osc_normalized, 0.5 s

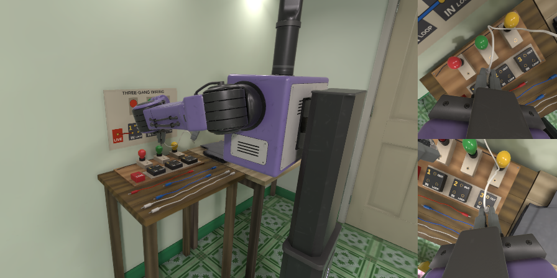R 580 -176 161, 34 16 -93, 48 -87 3, 10. L 664 -24 158, 29 -23 -93, -76 -64 -8, 10. Base. Camera -231 648 498, 62 -73 -29, -75 -66 3

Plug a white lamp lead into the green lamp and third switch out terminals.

[0.111, 0.055, -0.349, 0.173, -0.423, -0.266, 1.00, 0.071, -0.122, -0.313, -0.396, -0.266, 0.181, 1.00, 0.000, 0.000, 0.000]
